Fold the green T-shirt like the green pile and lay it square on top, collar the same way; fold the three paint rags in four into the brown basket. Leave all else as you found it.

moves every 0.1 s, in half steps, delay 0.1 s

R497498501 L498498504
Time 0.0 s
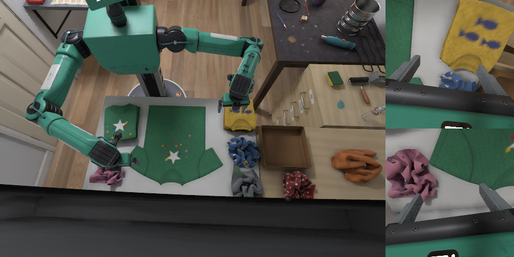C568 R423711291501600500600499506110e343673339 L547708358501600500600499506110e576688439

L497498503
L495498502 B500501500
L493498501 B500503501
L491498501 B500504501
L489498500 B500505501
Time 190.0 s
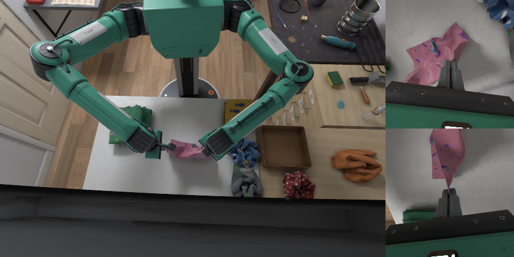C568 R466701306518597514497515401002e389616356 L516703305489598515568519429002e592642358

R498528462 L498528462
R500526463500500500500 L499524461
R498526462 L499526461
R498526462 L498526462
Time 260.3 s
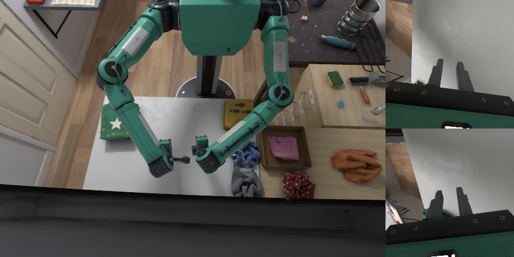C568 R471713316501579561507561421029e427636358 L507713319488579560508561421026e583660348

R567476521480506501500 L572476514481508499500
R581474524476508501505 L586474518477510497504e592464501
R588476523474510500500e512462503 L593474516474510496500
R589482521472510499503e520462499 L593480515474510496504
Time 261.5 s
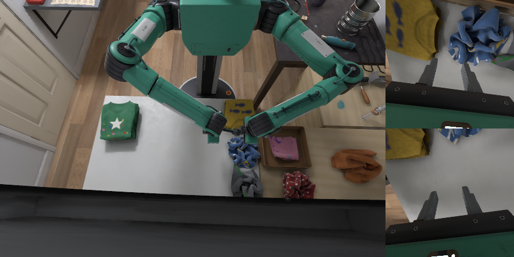C568 R525709327506599516496516401047e443617357 L562709325497599516497516401046e641647361

R589522510480500501500 L586522505481500499500e569504552
R583524508482500501503 L583524504483500499504e565508553
R567520506487500499500 L566520503487500501500
R546514504490500498500 L542514502491500501500
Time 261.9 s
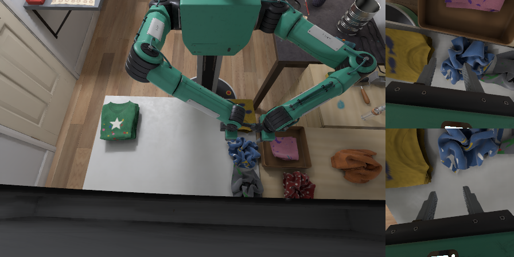C568 R544714329505600503496503400050e461616355 L580714326497600503497503400050e657647373

R520508504 L518508503
hold
hold
L497498501
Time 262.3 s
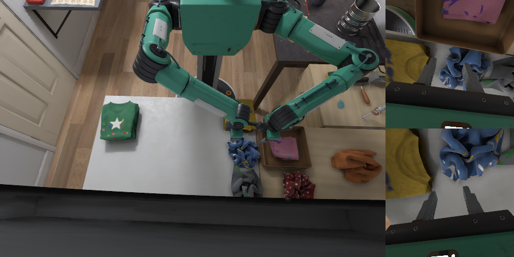C568 R549716329506600500496500400050e467617355 L584716326497600500496500400050e662648378

hold
hold
L497498501
L496498500
hold
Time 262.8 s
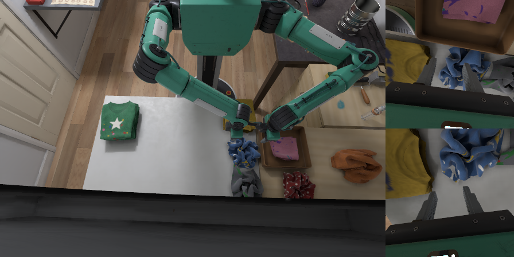C568 R549716329506600500496500400050e467617355 L584716326497600500497500400050e662648378

hold
hold
R497498501500492500500 L497498501500500500503
R498498499499482502500 L498498499
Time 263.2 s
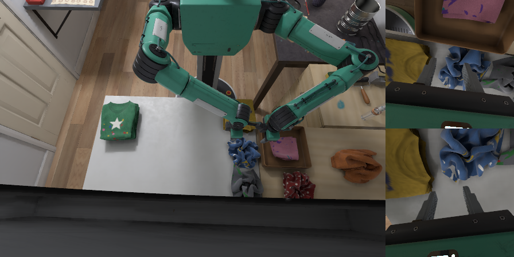C568 R549716329506600500497500400050e467617355 L584716326497600500497500400050e662648377

R498498499497472501500 L499498497500502500497
R500500500498466499500 L500500496497504501494
R500502500500462500500 L498500495497504501500
R499504497499462502503 L497502497499504502500
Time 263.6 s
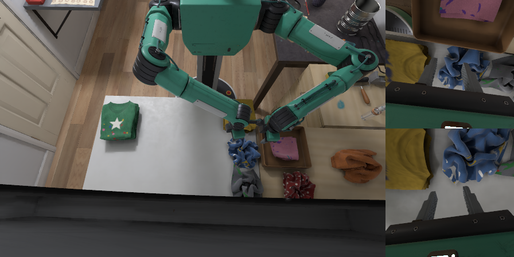C568 R549716328505600500519499402050e466618354 L584716325496600500495499400047e662648377

R499502497497462501500 L497502497
R500504500499464502496e505510498 L499504497500504500500
R500506500499464502500 L499504497500504500500
R500506500500462500500 L499506497500504500503
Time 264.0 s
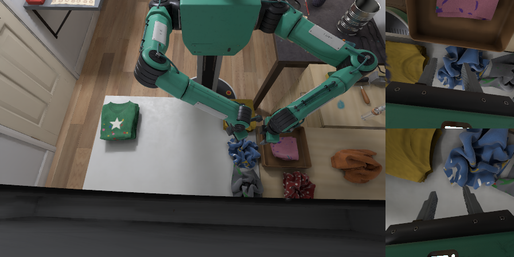C568 R549717327504600501545499411049e466621354 L584717323495600500492500400047e661649377

R498506499500462500500 L499506497
R498508499497464501500 L496508498499502502494
R500508500497464501500 L498508499499504502500
R502508501499462502503 L499508497
